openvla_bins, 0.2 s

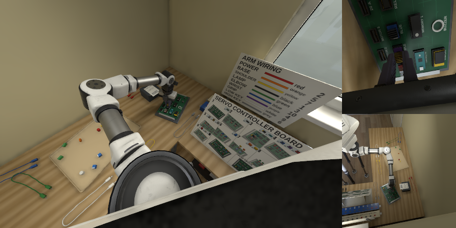R -21 -72 815, 0 58 82, 91 34 -24, 14. Base. Head -15 55. Camera 688, 0 -57 -82

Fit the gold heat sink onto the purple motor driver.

128 129 131 128 128 128 0 128 128 128 128 128
